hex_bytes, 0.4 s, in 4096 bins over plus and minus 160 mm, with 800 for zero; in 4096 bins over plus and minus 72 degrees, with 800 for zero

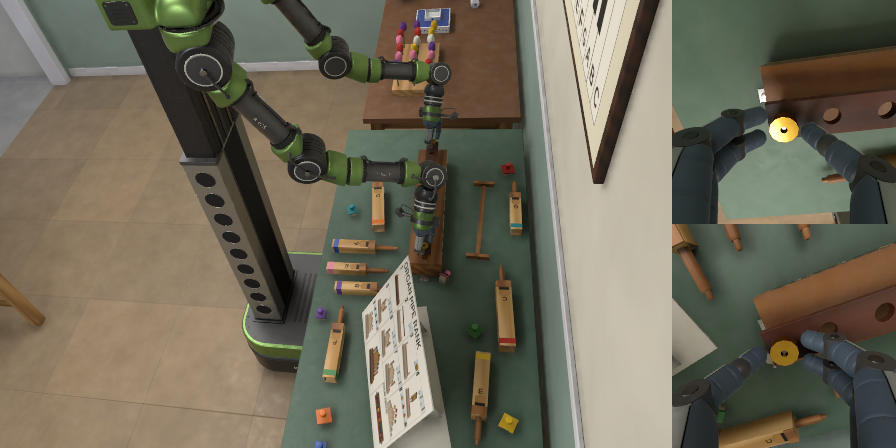R 66 1352 1042, -1 100 1, 40 0 92, 30, tips 0 -24 145, 12 23 147, -12 23 147. L 139 1354 1493, -1 100 1, -37 1 -93, 30, tips 0 24 145, 12 -23 146, -12 -23 146. Base. Camera 1481, -11 76 64, 99 14 0

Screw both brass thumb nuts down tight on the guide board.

7F67FF8058027FA2D4C268008008008008008008008008008087FD8008007F22D4C32800800800800800800800800800800800800
